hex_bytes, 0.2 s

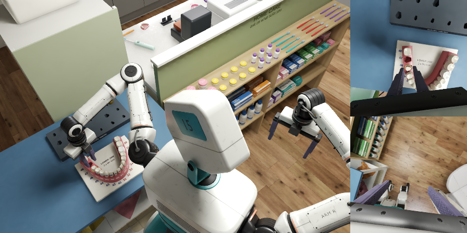R 389 942 579, 0 100 0, 79 0 -61, 128. L -416 1117 623, 0 100 -1, 58 1 81, 28. Base. Camera 1235, -3 79 61, 100 4 0

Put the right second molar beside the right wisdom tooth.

80080080080080080000095585E7FD802804696A72800800800
